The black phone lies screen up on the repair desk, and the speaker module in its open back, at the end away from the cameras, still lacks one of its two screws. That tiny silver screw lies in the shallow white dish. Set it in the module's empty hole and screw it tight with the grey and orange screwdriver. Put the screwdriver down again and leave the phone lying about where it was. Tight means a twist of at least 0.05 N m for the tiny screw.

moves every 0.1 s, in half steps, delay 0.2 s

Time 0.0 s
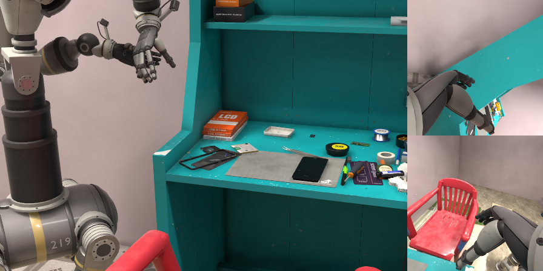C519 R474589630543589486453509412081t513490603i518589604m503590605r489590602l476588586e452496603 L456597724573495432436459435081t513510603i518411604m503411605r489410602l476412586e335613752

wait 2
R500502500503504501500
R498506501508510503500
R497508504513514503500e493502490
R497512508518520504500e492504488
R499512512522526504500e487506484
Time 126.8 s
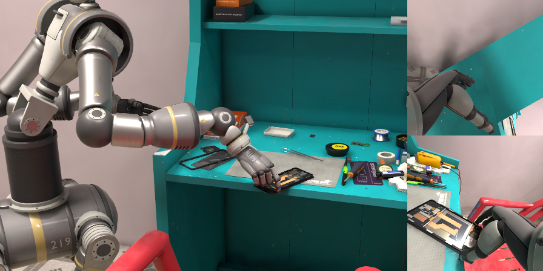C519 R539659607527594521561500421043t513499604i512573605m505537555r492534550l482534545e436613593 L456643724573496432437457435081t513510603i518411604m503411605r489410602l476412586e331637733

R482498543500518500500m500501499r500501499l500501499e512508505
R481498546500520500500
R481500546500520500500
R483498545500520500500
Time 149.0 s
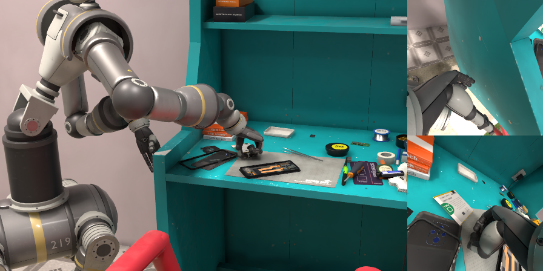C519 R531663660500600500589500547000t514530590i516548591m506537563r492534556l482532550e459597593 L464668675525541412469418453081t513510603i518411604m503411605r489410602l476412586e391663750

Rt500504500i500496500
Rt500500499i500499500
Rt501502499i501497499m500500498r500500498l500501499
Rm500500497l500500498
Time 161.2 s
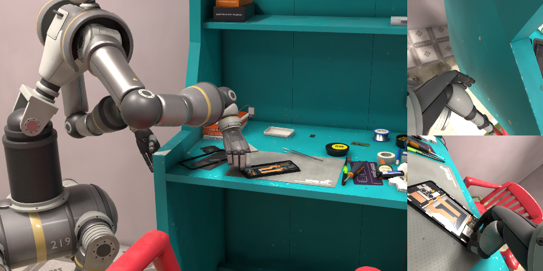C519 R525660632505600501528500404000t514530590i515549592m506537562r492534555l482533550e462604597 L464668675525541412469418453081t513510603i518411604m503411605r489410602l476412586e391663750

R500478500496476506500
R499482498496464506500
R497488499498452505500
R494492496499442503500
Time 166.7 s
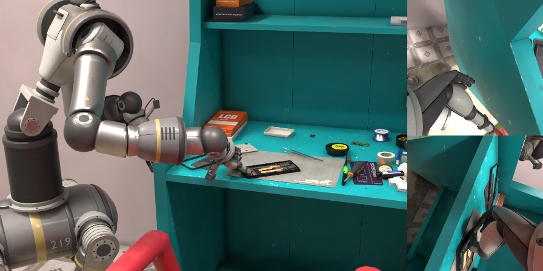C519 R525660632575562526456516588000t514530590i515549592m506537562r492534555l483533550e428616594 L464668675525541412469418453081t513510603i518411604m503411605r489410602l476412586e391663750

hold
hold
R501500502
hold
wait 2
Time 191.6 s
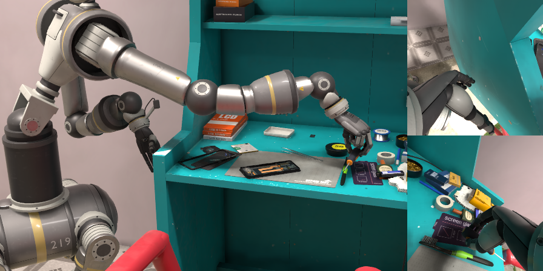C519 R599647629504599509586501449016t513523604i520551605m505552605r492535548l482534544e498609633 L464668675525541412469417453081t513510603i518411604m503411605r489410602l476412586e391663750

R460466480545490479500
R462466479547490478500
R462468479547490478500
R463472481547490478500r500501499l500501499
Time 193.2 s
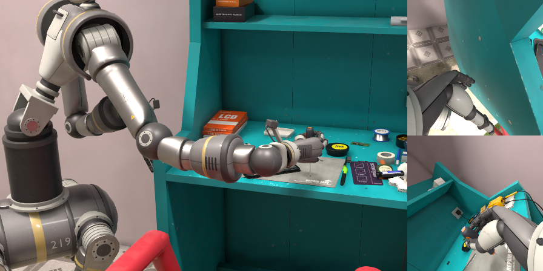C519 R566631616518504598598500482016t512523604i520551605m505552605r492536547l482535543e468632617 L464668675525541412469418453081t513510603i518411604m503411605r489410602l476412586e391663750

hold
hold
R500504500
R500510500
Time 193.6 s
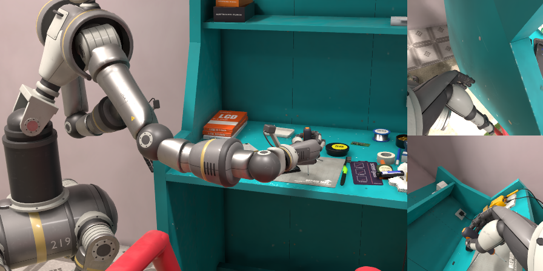C519 R565631616517500599599500483016t512523604i520551605m505552605r492536547l482535543e468632617 L464668675525541412469418453081t513510603i518411604m503411605r489410602l476412586e391663750

R500516496498500501500
R499518489
R497514481494500501500
R497510477489500501500
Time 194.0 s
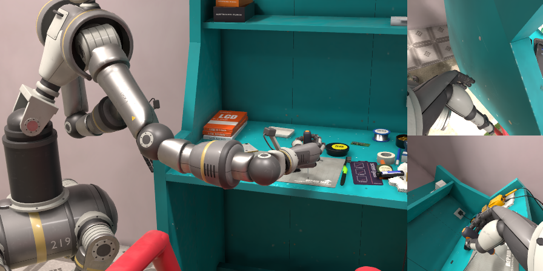C519 R565633615517500599599500483016t512523604i520551605m505552605r492536547l482535543e468632618 L464668675525541412469418453081t513510603i518411604m503411605r489410602l476412586e391663750

R496508475482500505500
R496508475476500506500
R495508478471500506500
R496506484467500506500
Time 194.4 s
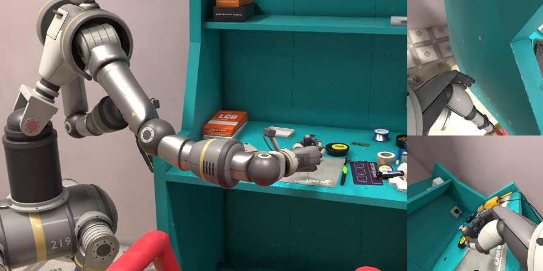C519 R564635610517510598599500483016t514523605i520551605m505552605r492536547l482535543e469629615 L464668675525541412469418453081t513510603i518411604m503411605r489410602l476412586e391663750

R498504492465500507500
R500502496466500508500
R500502500466500508500t499516495m500495498
R501502502467500506500
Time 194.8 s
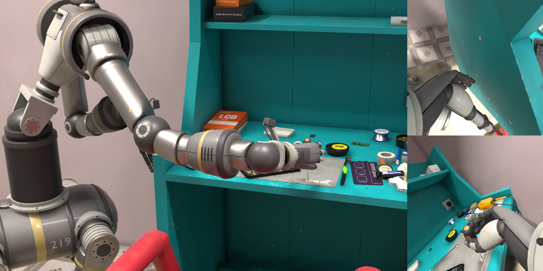C519 R563635607516533593599500483016t514523605i520552606m505551605r492536547l482535543e467625610 L464668675525541412469418453081t513510603i518411604m503411605r489410602l476412586e391663750

R500500504467500506500
R501500506465500507500
R500502504465500507500
R500502504467500506500
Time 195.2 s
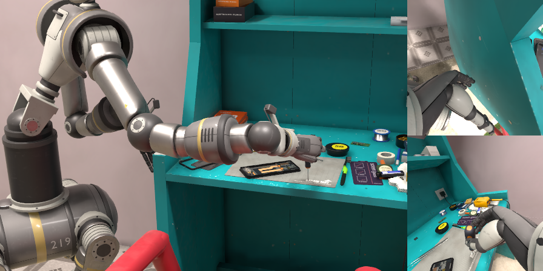C519 R563635606514558580599500483015t513524604i520552606m505552605r492536547l482535543e463621605 L464668675525541412469418453081t513510603i518411604m503411605r489410602l476412586e391663750

R501502506467500506500
R501502506465500507500
R501502506465500507500
R501502506467500506500
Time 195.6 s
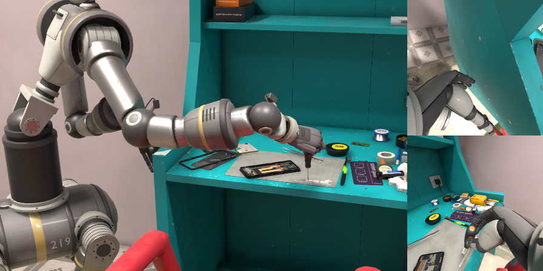C519 R564635607511577563599499483014t511525604i520552606m505551605r492536547l482535543e461616601 L464668675525541412469418453081t513510603i518411604m503411605r489410602l476412586e391663750

R500502504468500507500
R498502505468500507500t503514496i498490497
R501494506473500505500
R500486504479500504500
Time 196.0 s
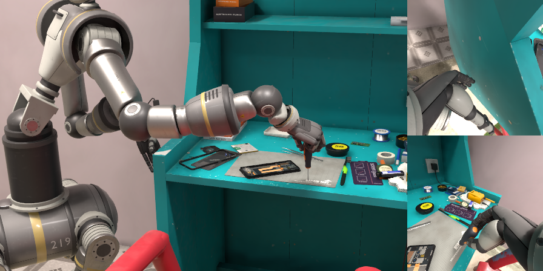C519 R563635607508590543598500483014t511525604i520552606m505550605r492536547l482535543e460611598 L464668675525541412469418453081t513510603i518411604m503411605r489410602l476412586e391663750

R501476502487500502500
R500470500494500501500
R500472500t504511497i498491497m500498499
R500482500t504509498i498492497m500499500
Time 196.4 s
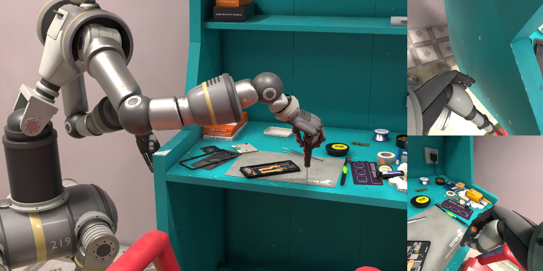C519 R564631607506594534598500483014t511525604i520552606m505550605r492536547l482535543e461608597 L464668675525541412469418453081t513510603i518411604m503411605r489410602l476412586e391663750

R500492500
hold
hold
R494496505500492500500
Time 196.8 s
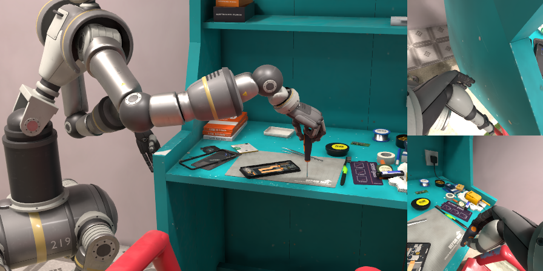C519 R563628607506594534598500483015t512524604i520552606m505550605r492536547l482535543e461606597 L464668675525541412469418453081t513510603i518411604m503411605r489410602l476412586e391663750

R486494512500482500500
R473492523500470500500t502511497
R465488532497462499500i498491497
R460486536497454499500t502512497m500499499
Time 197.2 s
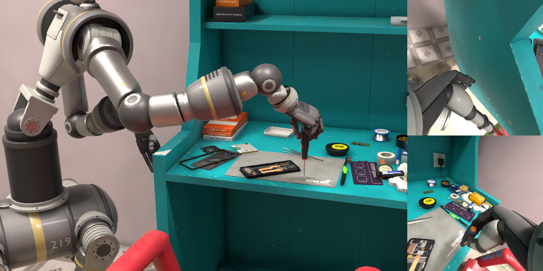C519 R561627609503594534600500492015t513524604i520552606m505550605r492536547l482535543e461606597 L464668675525541412469418453081t513510603i518411604m503411605r489410602l476412586e391663750

R457484535498450501500
R457484538498450501500
R455488539498450501500
R455492539500450500500
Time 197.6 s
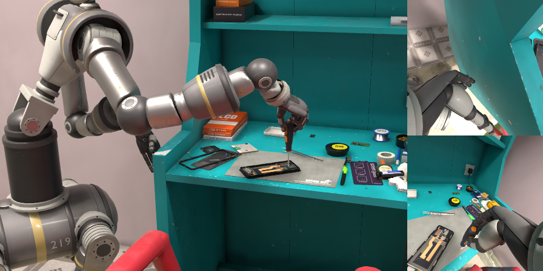C519 R552624617492595531596500526015t513524604i519553606m505551604r492536547l482535543e460608597 L464668675525541412469418453081t513510603i518411604m503411605r489410602l476412586e391663750

R455498539499452498500
R454504542497452499500
R452506543498450501500e499496498
R454506542498450501500e501492497
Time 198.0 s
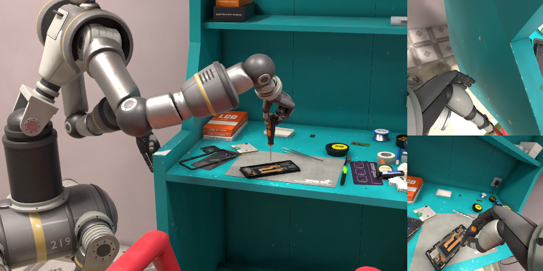C519 R542623625482595525580500560015t513525604i519553606m505551604r492536547l482535543e460609597 L464668675525541412469418453081t513510603i518411604m503411605r489410602l476412586e391663750

R455508539498452501500
R461510533498458501500
R469512527500468500500
R480514517500480500500
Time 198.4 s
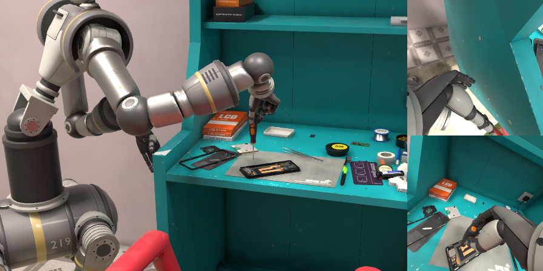C519 R531625634474595514550501586015t513525604i519553606m505551604r492536547l482535543e460608597 L464668675525541412469418453081t513510603i518411604m503411605r489410602l476412586e391663750

R491518509
R499514503500498500500
R500510500
hold
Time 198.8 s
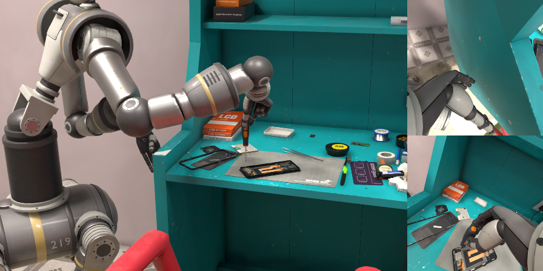C519 R528628637473596511542501591015t513525604i519553606m505551604r492536547l482535543e459609597 L464668675525541412469418453081t513510603i518411604m503411605r489410602l476412586e391663750

hold
hold
R499504498
R498510496
R498510496
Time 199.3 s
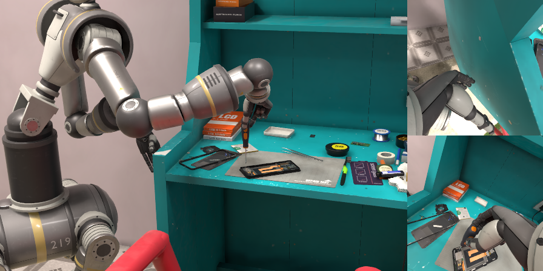C519 R528629637473596511542501591015t513525604i519553606m505551604r492536547l482535543e459610597 L464668675525541412469418453081t513510603i518411604m503411605r489410602l476412586e391663750

R500506500
hold
hold
R500500500
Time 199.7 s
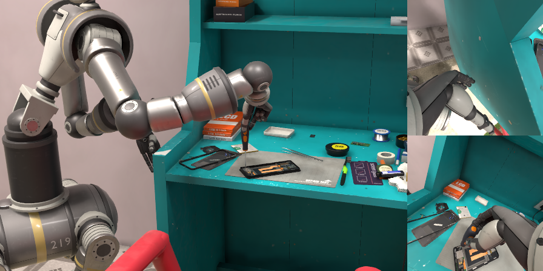C519 R527630636473596511542501591015t513525604i519553606m505551604r492536547l482535543e459610597 L464668675525541412469418453081t513510603i518411604m503411605r489410602l476412586e391663750

hold
Rt501512497i499490497m500499501
R500502500
hold
R499504498
R499504498
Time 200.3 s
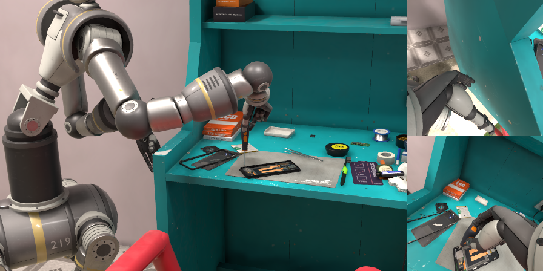C519 R528631636473596511542501591014t512525604i520553606m505551605r492536547l482535543e459611597 L464668675525541412469418453081t513510603i518411604m503411605r489410602l476412586e391663750

hold
hold
R500494500t503514495i498488495m500497498
R500488500t504523491i498483493m500492496r499500501
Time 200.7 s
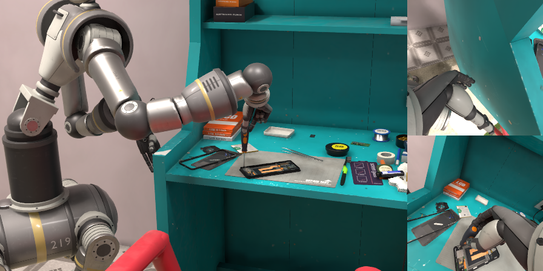C519 R527631636473596511542501591014t511525604i520553606m505551606r492536547l482535543e458611598 L464668675525541412469418453081t513510603i518411604m503411605r489410602l476412586e391663750

Rt505527488i497482492m500491495
Rt505528488i497481493m499490496
Rt505525490i497482493m499491496r500501499
Rt505523491
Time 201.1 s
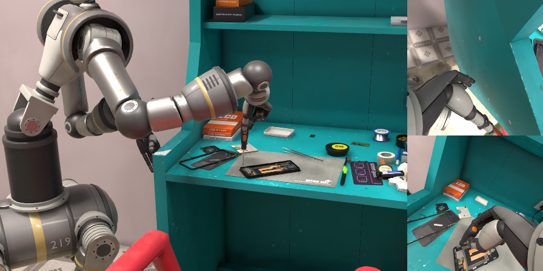C519 R527630636473596511542501591013t511526604i520552605m506551605r491536547l482535543e459610597 L464668675525541412469418453081t513510603i518411604m503411605r489410602l476412586e391663750

hold
Rt506524491m500492497
hold
hold
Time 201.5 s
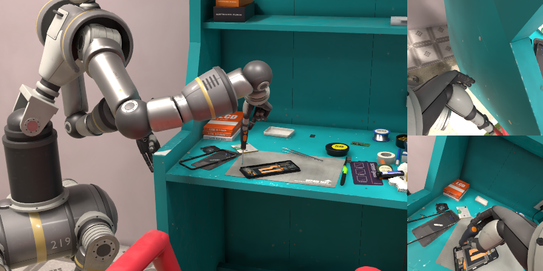C519 R527630636473596511542501591012t510526604i523551606m505550605r491537547l482535543e459610597 L464668675525541412469418453081t513510603i518411604m503411605r489410602l476412586e391663750

R501500502498500496500t508524490i493482492
R501500502495500494500
R500500500494500492500
R500500500495500491500t505524490i499481492
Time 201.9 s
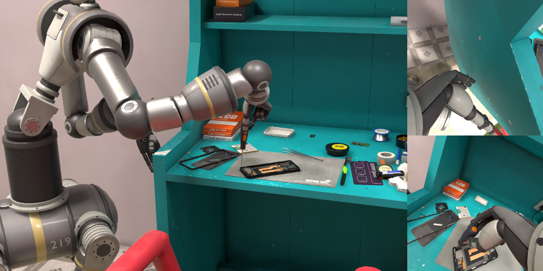C519 R528630636474596510542502591012t512526604i520552606m505550605r491537547l482535543e458611597 L464668675525541412469418453081t513510603i518411604m503411605r489410602l476412586e391663750

R498502501t501524490i500481493m500495497
R500504500
hold
hold
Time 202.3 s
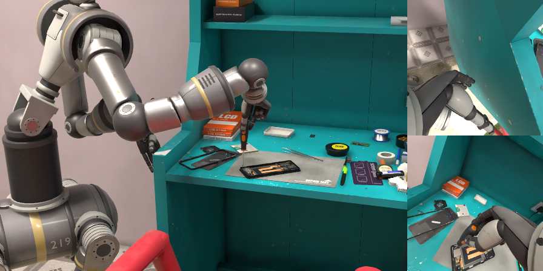C519 R528630636479597508542502591013t516526604i520553606m505548605r491537547l482535543e457612597 L464668675525541412469418453081t513510603i518411604m503411605r489410602l476412586e391663750

Rt499523491i499480492
hold
hold
R499500498504500494500
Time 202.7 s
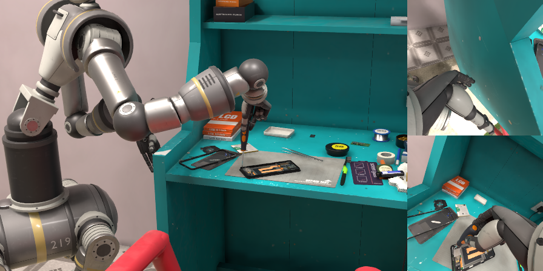C519 R528630636479597508542502591013t514526604i520553606m505549605r491537547l482535543e457612597 L464668675525541412469418453081t513510603i518411604m503411605r489410602l476412586e391663750

R498498496506500490500
R497496495508500489500
R498496496510500488500
R499500498t506523491m499492497
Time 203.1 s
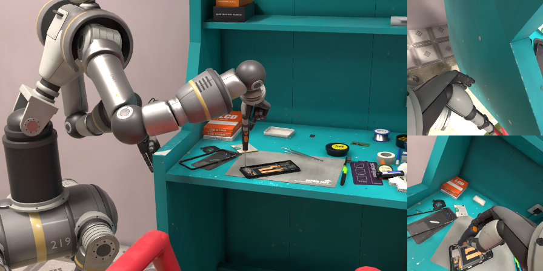C519 R528630636484598511542496591012t511526604i521552606m505550605r491537547l482535543e455615598 L464668675525541412469418453081t513510603i518411604m503411605r489410602l476412586e391663750

R500504500
hold
hold
hold
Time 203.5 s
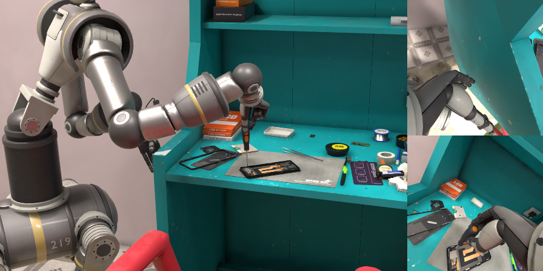C519 R528630636488598514542492590012t511526604i521552606m505550605r491537547l482535543e454617599 L464668675525541412469418453081t513510603i518411604m503411605r489410602l476412586e391663750

Rt506519494i496484494m500495498
Rt506515495i497486495m501497499
Rt505513496i497488495m501498499
Rt504512497i498489496m501500500
Rt502511497
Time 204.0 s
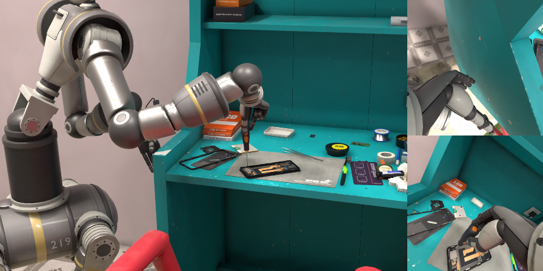C519 R528630636487598514542492590013t513525604i520553606m505549605r491537547l482535543e454617599 L464668675525541412469418453081t513510603i518411604m503411605r489410602l476412586e391663750

Rt502510497i499490497m500501500
Rt501509497i499491497
hold
Rt502509498i498490497
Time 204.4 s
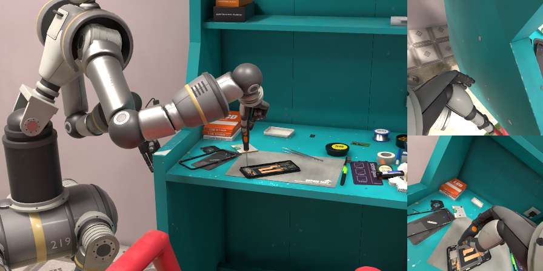C519 R528630636487598514542492590014t514525605i520553606m506550605r491537547l482535543e454617599 L464668675525541412469418453081t513510603i518411604m503411605r489410602l476412586e391663750

hold
hold
hold
hold
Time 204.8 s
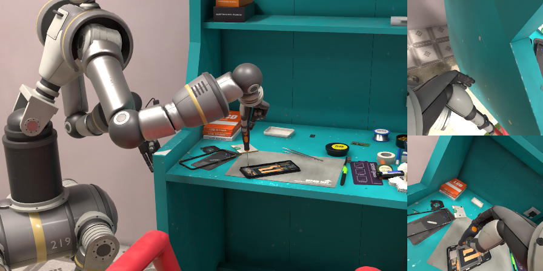C519 R528630636487598514542492590015t513524605i520552606m506550605r491537547l482535543e454617599 L464668675525541412469418453081t513510603i518411604m503411605r489410602l476412586e391663750

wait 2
Rt502510497m500499500
hold
Rt502511497
Ri498490497
hold
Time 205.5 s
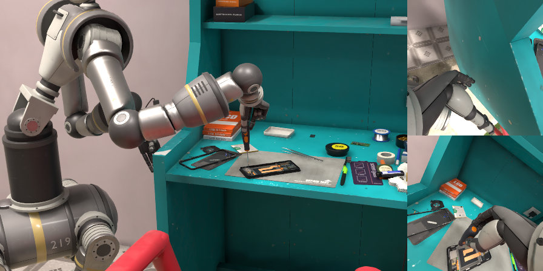C519 R528630636487598514542492590015t513524604i520552606m506550605r491537547l482535543e454617599 L464668675525541412469418453081t513510603i518411604m503411605r489410602l476412586e391663750

Ri498489496
hold
hold
Ri499490497
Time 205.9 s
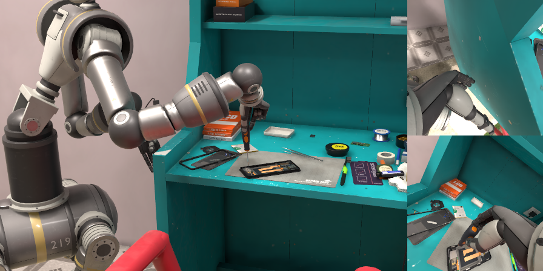C519 R528630636487598514542492590014t513524604i520553606m506550605r491537547l482535543e454617599 L464668675525541412469418453081t513510603i518411604m503411605r489410602l476412586e391663750

hold
hold
hold
hold
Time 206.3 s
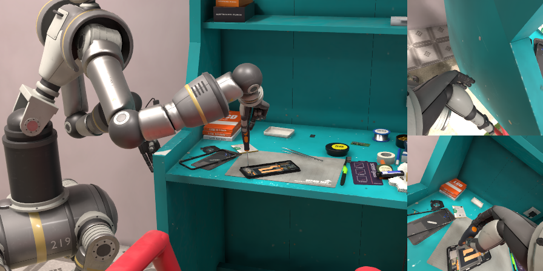C519 R528630636487598514542492590014t513524604i520552606m506550605r491537547l482535543e454617599 L464668675525541412469418453081t513510603i518411604m503411605r489410602l476412586e391663750

hold
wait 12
R501496502495500507500
R503496505489500514500
R503498505492500511500
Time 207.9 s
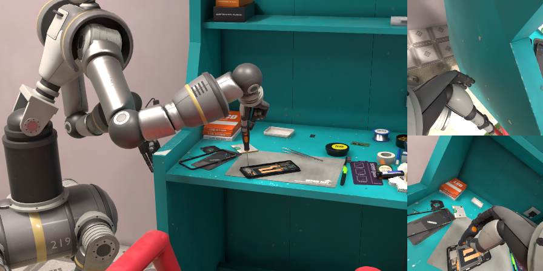C519 R528630636485598513542495591014t513524604i521552606m506550605r491537547l482535543e455616598 L464668675525541412469418453081t513510603i518411604m503411605r489410602l476412586e391663750

R501502502
R499504498
R500504500
hold
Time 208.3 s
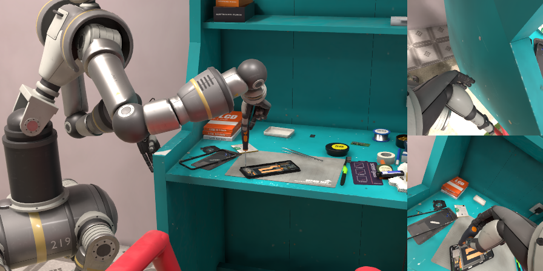C519 R528630636481598509542500591014t513524604i521552606m506550605r491537547l482535543e457613598 L464668675525541412469418453081t513510603i518411604m503411605r489410602l476412586e391663750

hold
hold
R498502501
hold
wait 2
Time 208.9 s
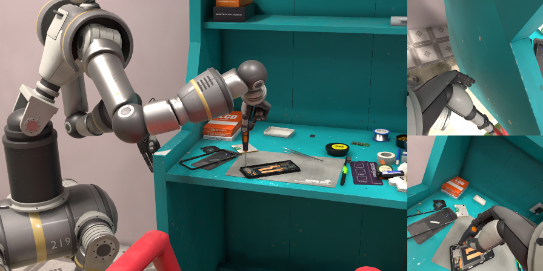C519 R528631636481598509542500591014t513524604i521552606m506550605r491537547l482535543e456613598 L464668675525541412469418453081t513510603i518411604m503411605r489410602l476412586e391663750

hold
R500502500
hold
hold
Rt504511497
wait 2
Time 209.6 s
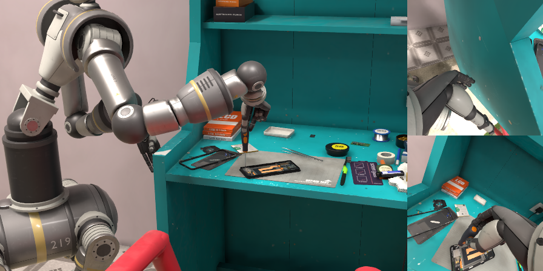C519 R528631636481598509542500591014t513524604i521552606m506550605r491537547l482535543e456613598 L464668675525541412469418453081t513510603i518411604m503411605r489410602l476412586e391663750

hold
R500502500
hold
hold
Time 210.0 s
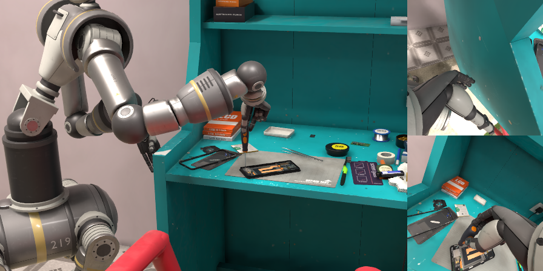C519 R528631636481598509542500591014t514524604i521552606m506550605r491537547l482535543e456613598 L464668675525541412469418453081t513510603i518411604m503411605r489410602l476412586e391663750

hold
R499500498500514500500t501511497i498489496
R500500496500528500500
R498500496500534500500
R499500498500534500500
R499500498500534500500
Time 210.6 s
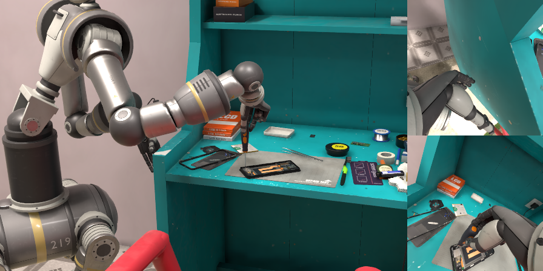C519 R528631636482598512554500584014t513524604i521552606m506550605r491537547l482535543e453617598 L464668675525541412469418453081t513510603i518411604m503411605r489410602l476412586e391663750

R498500496500534500500
R498500496500536500500
R499500498500532500500
R499500498500520500500
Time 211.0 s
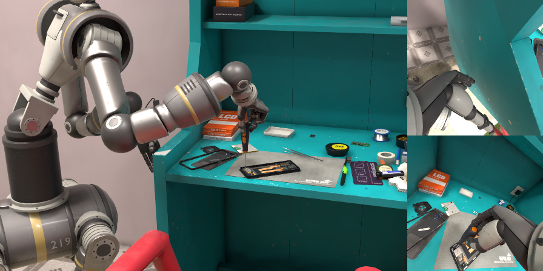C519 R527631636486598516574500567014t512524604i521552606m506550605r491537547l482535543e447621599 L464668675525541412469418453081t513510603i518411604m503411605r489410602l476412586e391663750

Rt504511498i498490497
hold
hold
R501502502
